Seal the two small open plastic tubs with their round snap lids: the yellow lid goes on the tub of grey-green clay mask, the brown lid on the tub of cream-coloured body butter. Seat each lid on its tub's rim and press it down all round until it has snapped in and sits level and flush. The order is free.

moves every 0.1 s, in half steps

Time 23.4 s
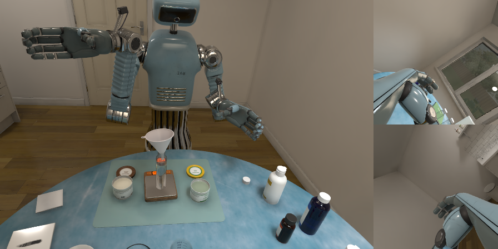C530 R428525385526496403403497474108t516523626i525655627m507655627r489656622l472656603e439602444 L549582404447491415415496553108t516477626i525345627m507345627r489344622l472344603e558632518

Lt500499500i500501500m500501500r500501500l500501501
L497502501498504495500t500492502i500512500m500512500r500512500l500508503
L496504500494510489500t500490502l500509503
L496506499488516480500t500489500i500511500m500512500r500511500
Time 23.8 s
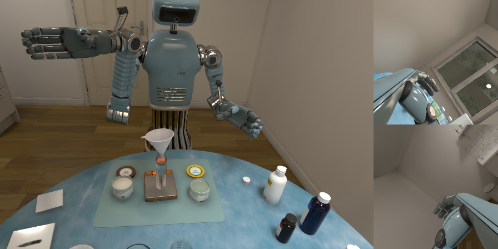C530 R428525385526496403403497474108t516523626i525655627m507655627r489656622l472656603e439602444 L548583404443492419418503557097t516470628i525356627m506356627r489355622l472353607e561632520

L494508498483524472500t500492499i500505500m500505500l500504499
L492512499480528464500t500496499
L489514500480530462500r500501500
L487514499480528462500
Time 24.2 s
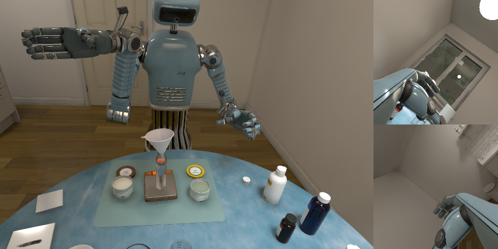C530 R428525385526496403403497474108t516523626i525655627m507655627r489656622l472656603e439602444 L545586404425499434437532571089t516464627i525359627m506359627r489358622l472356606e571627528

L487514499480528462500t500500501i500502500m500501500
L487514499483526461500t500499500i500501500m500501500
L487514499484526459500t500498500i500502500
L487516499482524459500t500495500i500503501m500502500
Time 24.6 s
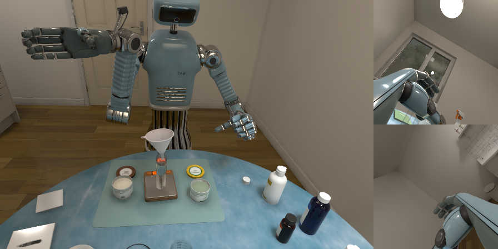C530 R428525385526496403403497474108t516523626i525655627m507655627r489656622l472656603e439602444 L542590404416514448462555574087t516464627i525360627m506360627r489358622l472356606e577624527

L486516499484524459500t500493501i500505501m500503500e521488474
L483514500484522457500t500501500i500498500m500499500
L483516500485522456500t500503499
L483516500487520456500
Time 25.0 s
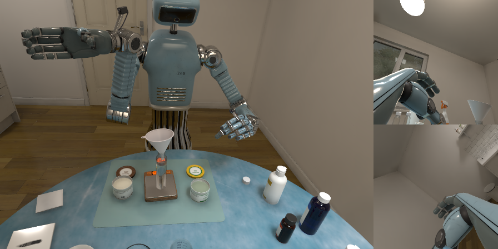C530 R428525385526496403403497474108t516523626i525655627m507655627r489656622l472656603e439602444 L537595405417539461501572569086t516462627i525360628m506360627r489358622l472356606e583620520

L482518502487520456500
L480518501488518454500
L478520500489516453500
L478522502489514453500
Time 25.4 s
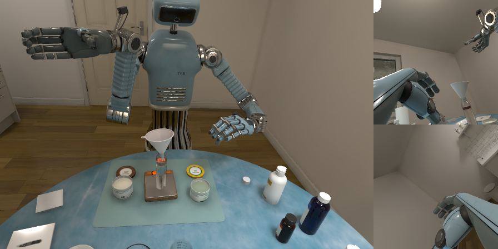C530 R428525385526496403403497474108t516523626i525655627m507655627r489656622l472656603e439602444 L533601405430563467536572560087t516463627i525360628m506359627r489358622l472356606e591612513

L478524502491514451500
L475524503494512450500e537448472
L475526503494510450500e536444473
L473530502494508450500
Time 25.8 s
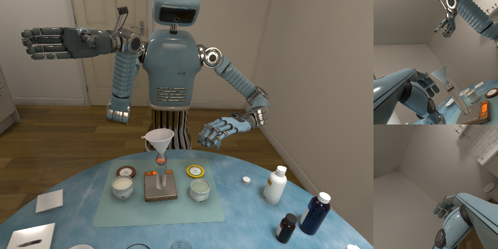C530 R428525385526496403403497474108t516523626i525655627m507655627r489656622l472656603e439602444 L529608405456584468566555552087t516463627i525360628m506359627r489358622l472356606e600601507

L473532502496504451500
L475530503498502456500
L479524505499500463500
L483518504500500472500
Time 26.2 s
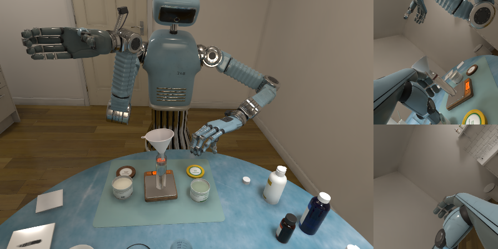C530 R428525385526496403403497474108t516523626i525655627m507655627r489656622l472656603e439602444 L526615406484593467581531550087t516463627i525360628m506359627r489358622l472356606e607584499

L488512502500500483500
L493506502499498491500
hold
R499498502
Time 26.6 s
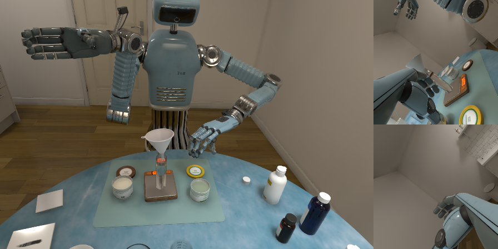C530 R428525385526496403403497474108t516523626i525655627m507655627r489656622l472656603e439602444 L525617406490594467582526551087t516463627i525360628m506359627r489358622l472356606e607580497

hold
hold
L496508499504502500500
L492518499510502497500
L488532497517502494500
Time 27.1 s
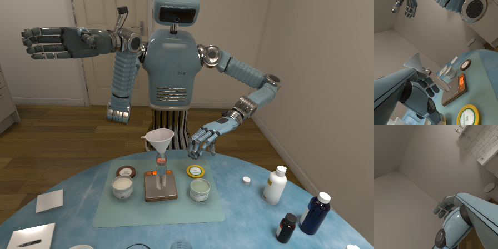C530 R428524385526496403403497474108t516523626i525655627m507655627r489656622l472656603e439602444 L524619406490595471583524551087t516463627i525360628m506359627r489358622l472356606e606581495

L484542496524504492500
L483548495528504494500
R500500500 L483550495529504492500
L486546497523504492500
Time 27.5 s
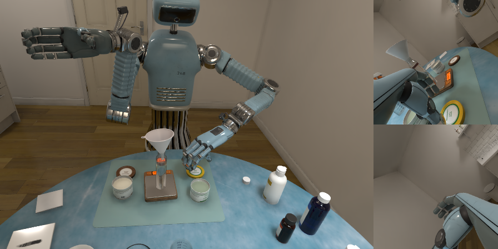C530 R428524385526496403403497474108t516523626i525655627m507655627r489656622l472656603e439602444 L521630406495600491585508552087t516463627i525360628m506359627r489358622l472356606e601584486

L490540498515502495500
L496530500507502498500
L497520501
L499516502
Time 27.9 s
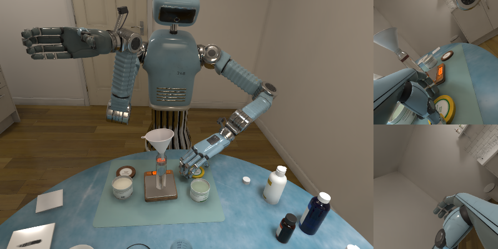C530 R428524385526496403403497474108t516523626i525655627m507655627r489656622l472656603e439602444 L519637406497600499586503550087t516463627i525360628m506359627r489358622l472356606e598587482

L502512501
L500506500
L500504500
hold
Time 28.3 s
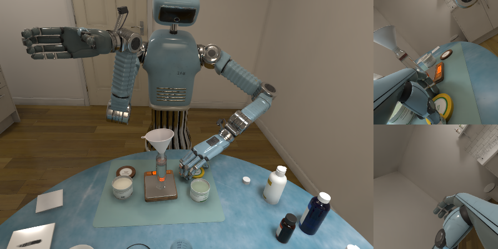C530 R428524385526496403403497474108t516523626i525655627m507655627r489656622l472656603e439602444 L519638406498600499586503551087t516463627i525360628m506359627r489358622l472356606e598588482

hold
Lt500493501i500507500m500507500r500507500l500508500
Lt500488501i500512500m500512500r500512500l500512500
L500504500t500488501i500512500m500512500r500512500l500512500
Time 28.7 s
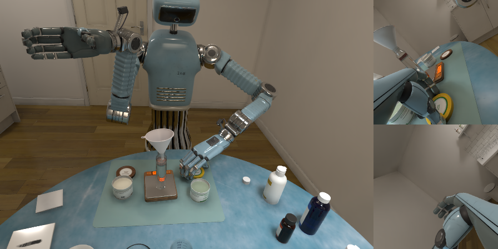C530 R428524385526496403403497474108t516523626i525655627m507655627r489656622l472656603e439602444 L520638406498600499586502551078t516459627i525365627m506365627r489364622l472363606e598588482

Lt500499500i500501500m500500501r500506500l500504500
Lt500498500i500500501m500499500r500504500l500502500
L500506500t500496501i500501501r500502500
L500506500i500503500m500502500r500501500
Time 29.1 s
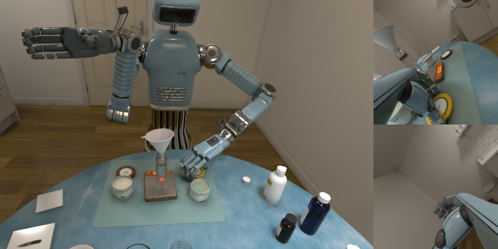C530 R428524385526496403403497474108t516523626i525655627m507655627r489656622l472656603e439602444 L520638406498600499586503551072t516456628i525368628m506368627r489372622l472369606e598588483

R500500500 Lr500501500l500501500
hold
hold
hold
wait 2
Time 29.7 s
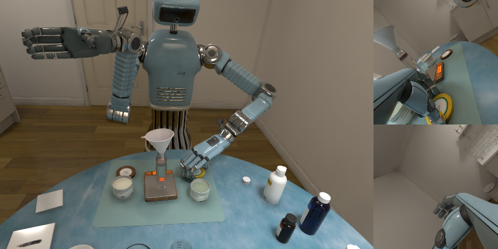C530 R428524385526496403403497474108t516523626i525655627m507655627r489656622l472656603e439602444 L520638406498600499586502551070t516456628i525369627m506369628r489373622l472370606e598588482

hold
L500502500
L500492500
L498480499499498502500t500495500
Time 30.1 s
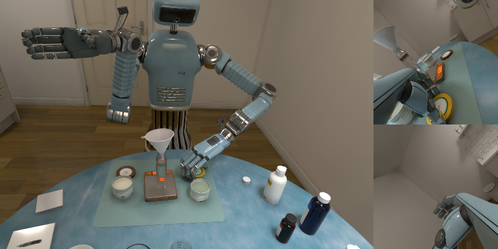C530 R428525385526496403403497474108t516523626i525655627m507655627r489656622l472656603e439602444 L520637406498600499586502551069t516455628i525369627m506369628r489373622l472370606e598587482

L501466496495496507500l500501500
L504456495491494512500i500502500
L506448490489490517500i500503500m500503499r500501500
R499500502 L508444480485488522500i500504500r500502500l500501500
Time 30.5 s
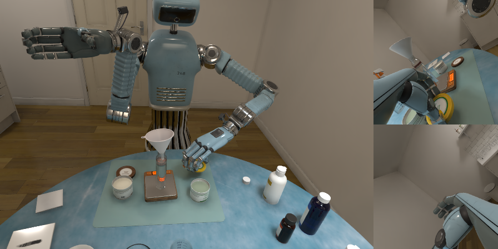C530 R428524385526496403403497474108t516523626i525655627m507655627r489656622l472656603e439602444 L520626403488599491582515555068t516454628i525369627m506369627r489373622l472371606e601585485

L511452461486490520500t500496500
L514464443489492517500
L514478432492494514500
L514488432494494510500
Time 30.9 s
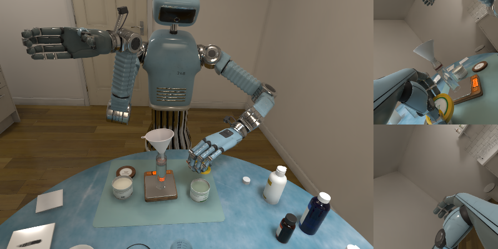C530 R428525385526496403403497474108t516523626i525655627m507655627r489656622l472656603e439602444 L523620390477596483576529558067t516453628i525370627m506369627r489375622l472371606e598589484

L512494442493494506500
L511496455494496504500
L508498469497498503500
L504498480
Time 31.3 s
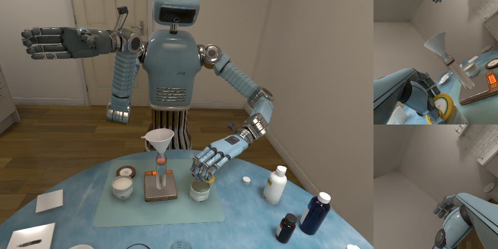C530 R428525385526496403403497474108t516523626i525655627m507655627r489656622l472656603e439602444 L525619381474594480574533559067t516453628i525370627m506369627r489375622l472371606e594592479

L501498492499498502500
R500500500
hold
hold
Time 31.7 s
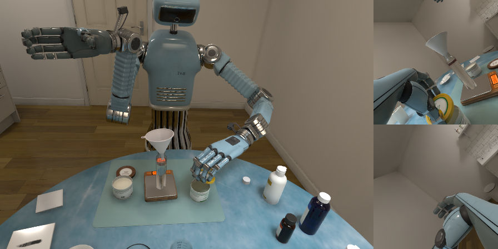C530 R428525385526496403403497474108t516523626i525655627m507655627r489656622l472656603e439602444 L525619380473594479573534559067t516453628i525370627m506369627r489375622l472371606e593592478

L496510499505500493500
L491520494511500489500
L490522492511500487500
L490522492510500487500
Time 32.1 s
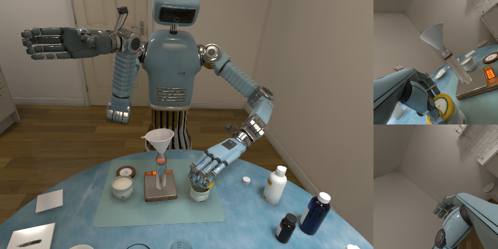C530 R428525385526496403403497474108t516523626i525655627m507655627r489656622l472656603e439602444 L524623379481597486575524561067t516453628i525370627m506369627r489375622l472371606e592589475

L494516493508500490500
L495510496505500493500
L493506495502498494500
L490504494501500496500
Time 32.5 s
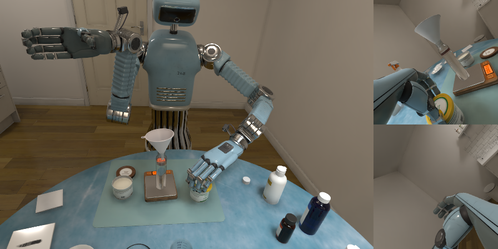C530 R428525385526496403403497474108t516523626i525655627m507655627r489656622l472656603e439602444 L522626378486598490576517563067t516453628i525370627m506369627r489375622l472371606e590587471

L490502494507500492500
L493502495512500485500
L495504496513500484500
L496504499510500485500
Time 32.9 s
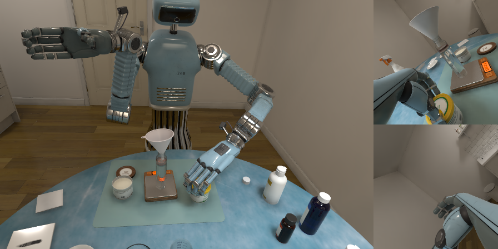C530 R428525385526496403403497474108t516523626i525655627m507655627r489656622l472656603e439602444 L521627377496600498577504563067t516453628i525370627m506369627r489375622l472371606e588583466

L498504499506500490500
L500504500
hold
hold
L499506502t500496501i499505501m500503501l500501500
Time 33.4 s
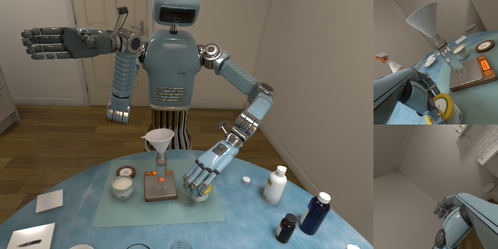C530 R428525385526496403403497474108t516523626i525655627m507655627r489656622l472656603e439602444 L521627377499600500577501563067t516453628i525370627m506369627r489375622l472371606e587581464

L500510500t500493501i499507501m500504501
L502512501t500492501m500505501
L502516501m500504500
L502518501t501491500
